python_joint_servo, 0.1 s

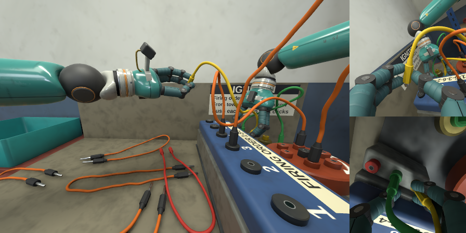R joints 89 64 -81 74 -67 76 0, 550 -269 927, -5 27 -96, -91 -42 -7, 16, tips 0 -19 146, 12 13 145, -12 14 146. L joints 71 50 -62 104 39 2 90, 535 -68 1089, 38 -92 3, -74 -33 -58, 8, tips 0 13 145, 12 -11 147, -12 -14 147. Torso joints 470. Base. Head -4 13. Camera 200 -7 1072, 97 -7 -23, -7 -100 0
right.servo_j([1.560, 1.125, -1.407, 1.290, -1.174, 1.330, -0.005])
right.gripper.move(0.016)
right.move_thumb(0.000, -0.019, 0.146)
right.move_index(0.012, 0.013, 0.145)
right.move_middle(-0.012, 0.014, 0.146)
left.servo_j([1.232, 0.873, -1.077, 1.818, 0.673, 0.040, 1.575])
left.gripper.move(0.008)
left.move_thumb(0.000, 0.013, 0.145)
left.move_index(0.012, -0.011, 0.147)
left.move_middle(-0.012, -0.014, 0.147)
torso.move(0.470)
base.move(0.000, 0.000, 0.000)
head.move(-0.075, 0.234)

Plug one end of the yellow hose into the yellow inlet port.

right.servo_j([1.567, 1.120, -1.416, 1.297, -1.184, 1.352, -0.014])
right.gripper.move(0.052)
right.move_thumb(0.000, -0.035, 0.148)
right.move_index(0.012, 0.044, 0.150)
right.move_middle(-0.012, 0.025, 0.149)
left.servo_j([1.233, 0.875, -1.075, 1.821, 0.673, 0.038, 1.575])
left.gripper.move(0.000)
left.move_thumb(0.000, 0.003, 0.141)
left.move_index(0.012, 0.000, 0.143)
left.move_middle(-0.012, -0.005, 0.144)
